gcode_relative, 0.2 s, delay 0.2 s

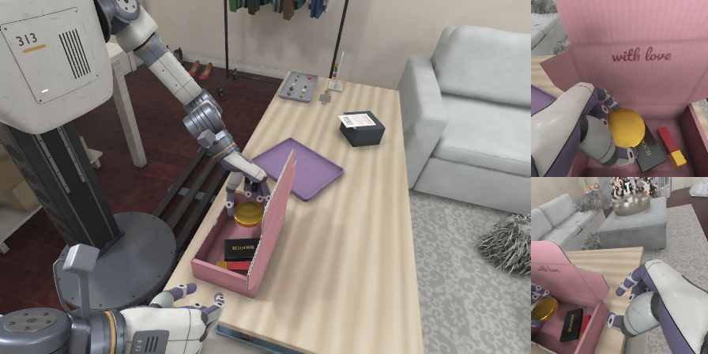R 626 -216 179, -11 78 -62, 99 14 0, 18, tips 15 24 125, 15 70 126, 6 44 74, -10 40 66, -21 39 60. L 578 25 107, 25 -47 -85, -89 -46 0, 42, tips 15 -8 124, 15 -85 126, 6 -45 63, -10 -42 56, -22 -42 51. Base. Camera 786 -385 638, -29 68 -68, 90 44 6

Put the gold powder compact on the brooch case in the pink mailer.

T1 G91 G1 X0.0 Y0.0 Z0.0 A0.0 B0.0 C0.0 S17.4
T2 G91 G1 X0.1 Y-0.3 Z0.5 A0.0 B0.0 C0.0 S26.7
